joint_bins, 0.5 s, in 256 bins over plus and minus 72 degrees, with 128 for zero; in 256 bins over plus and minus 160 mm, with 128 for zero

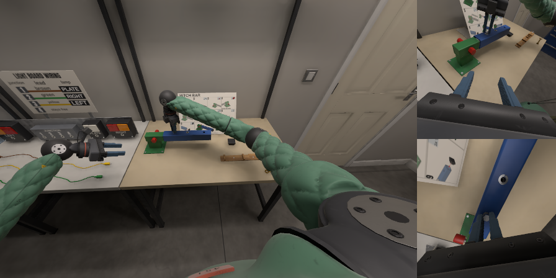R joints 60 26 -56 90 -119 106 125, 855 -99 143, 1 0 -100, -96 -27 -1, 13. L joints 32 48 -32 111 -87 61 -40, 751 183 181, 23 -82 -52, -96 -26 0, 55. Torso joints 710. Camera 142 -30 677, 69 -29 -66, -39 -92 1

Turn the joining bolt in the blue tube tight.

127 127 129 128 127 128 138 65 128 128 128 128 128 128 128 127 128
